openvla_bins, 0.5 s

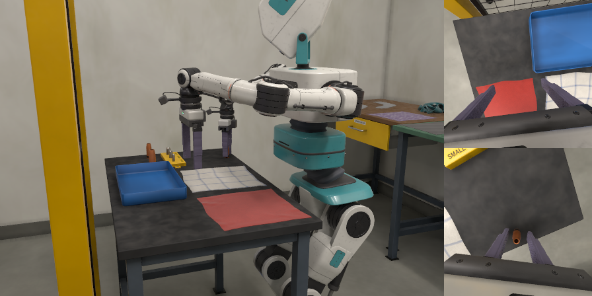R 24 22 1966, 1 97 24, 28 -23 93, 51. L -96 37 1332, 1 97 24, -32 -22 92, 128. Base. Camera 1313, -1 -97 -24

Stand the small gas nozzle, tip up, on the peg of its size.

128 128 128 128 128 128 0 128 128 128 128 128 128 255 128 128 128
